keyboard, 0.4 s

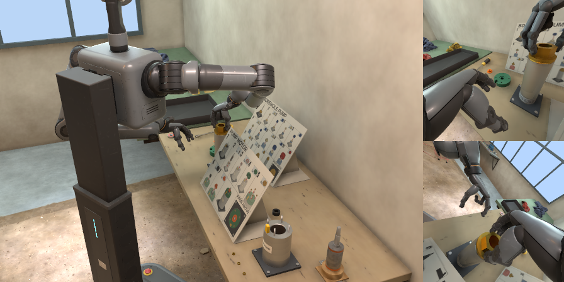R 27 847 1700, 0 100 -1, -77 0 63, 42, tips 15 18 124, 26 76 125, 6 76 125, -14 43 56. L -135 934 1707, 50 85 -16, -31 0 -95, 79, tips 17 1 123, 28 -94 125, 6 -94 125, -13 -40 67. Base. Camera 1857, -1 48 88, 100 2 0

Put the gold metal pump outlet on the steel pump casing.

R> a1 f1 q27 z13 thumb 0 -7 0 index 1 8 0 middle 0 8 0 ring 0 -1 4 L> x1
